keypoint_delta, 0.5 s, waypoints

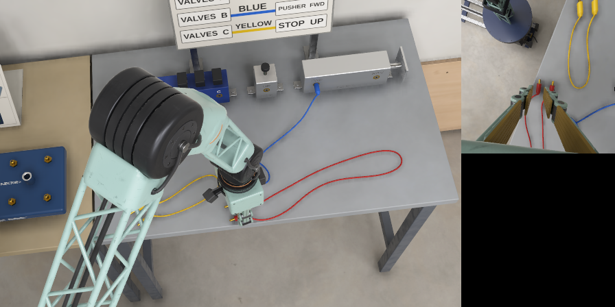R -39 1531 552, 0 100 0, -34 0 94, 30. Camera 2426, -4 90 42, 100 4 0

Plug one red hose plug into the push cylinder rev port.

R499516501490501527510501471
